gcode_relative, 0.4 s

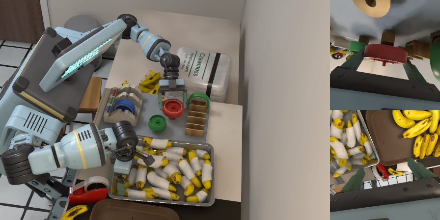R 466 -367 1030, 0 0 -100, 0 -100 0, 110. L 559 178 835, 22 -78 -59, 97 26 1, 96. Base. Camera 670 -1220 2263, -7 69 -72, 99 16 5

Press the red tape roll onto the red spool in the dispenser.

T2 G91 G1 X-1.6 Y0.6 Z14.1 A1.0 B-0.2 C-0.3 S86.7
